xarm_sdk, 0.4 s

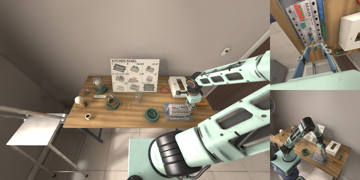R 334 -275 96, 0 -34 -94, 100 0 0, 43. Base. Head 0 50. Camera -3 135 687, 64 0 -77, 0 -100 0
arm.set_servo_cartesian([334.0, -275.1, 96.5, -180.0, 19.8, 90.0])
arm.set_gripper_position(267)
base.move(0.0, 0.0, 0.0)
head.move(0.0, 50.3)

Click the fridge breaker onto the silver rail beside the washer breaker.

arm.set_servo_cartesian([334.1, -274.3, 79.0, -180.0, 19.6, 89.8])
arm.set_gripper_position(213)
base.move(0.1, 0.2, 0.0)
